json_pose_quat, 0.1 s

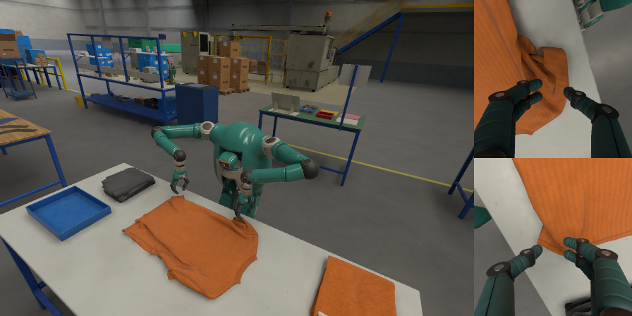R 351 -219 82, 5 -4 -100, 96 -26 6, 32, tips 0 -25 145, 12 24 147, -12 24 147. L 324 226 79, 6 2 -100, -89 46 -4, 32, tips 0 25 146, 12 -24 147, -12 -24 147. Base. Camera 1189 656 909, -78 -44 -45, -52 86 5
{"right": {"position": [0.351, -0.219, 0.082], "rotation": [0.030, 0.792, 0.609, 0.011], "gripper": 0.032, "thumb": [0.000, -0.025, 0.145], "index": [0.012, 0.024, 0.147], "middle": [-0.012, 0.024, 0.147]}, "left": {"position": [0.324, 0.226, 0.079], "rotation": [0.028, -0.520, 0.854, -0.008], "gripper": 0.032, "thumb": [0.000, 0.025, 0.146], "index": [0.012, -0.024, 0.147], "middle": [-0.012, -0.024, 0.147]}, "base": [0.000, 0.000, 0.000]}

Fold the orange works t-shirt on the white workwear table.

{"right": {"position": [0.348, -0.225, 0.074], "rotation": [0.022, 0.834, 0.551, 0.007], "index": [0.012, 0.024, 0.146]}, "left": {"position": [0.319, 0.222, 0.075], "rotation": [0.021, -0.557, 0.830, -0.007], "thumb": [0.000, 0.026, 0.146], "index": [0.012, -0.025, 0.147]}}
